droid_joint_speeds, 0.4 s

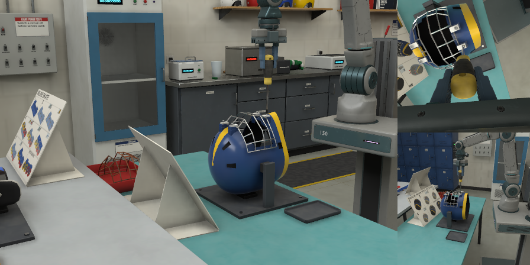R joints -4 5 -20 105 1 71 99, 455 -109 1218, 0 0 -100, -90 44 0, 31. Torso joints 596. Base. Camera 1641 933 1331, -63 -75 -22, -77 64 -1

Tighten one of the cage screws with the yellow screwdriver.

[0.11, -0.01, 0.11, 0.01, -0.02, -0.01, -2.13, 0.80, 0.000, 0.000, 0.000, 0.000]
